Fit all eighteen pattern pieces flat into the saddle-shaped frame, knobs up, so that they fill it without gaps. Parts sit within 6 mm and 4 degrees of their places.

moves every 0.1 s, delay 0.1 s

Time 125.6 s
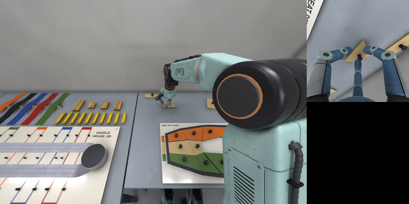C546 R519623367497599512483487598031t500477646i521511647m479512647e543527279 E500546

R464501552
R466501550502501501500
R471503542503502501500
R477506534
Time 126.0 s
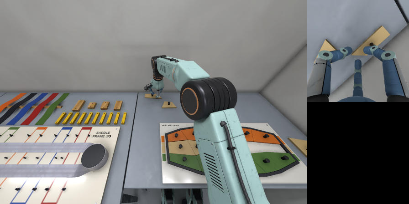C546 R504623388496599514486485598031t500477646i521511647m479512647e534546296 E500546

R485507523
R491509514501500501500
R497505507
hold
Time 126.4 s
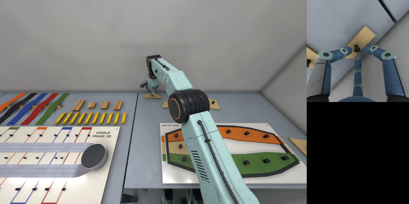C546 R497626397495599516487483598031t500477646i521511647m479512647e529564305 E500546

hold
R500500500
R500501500
R500506500
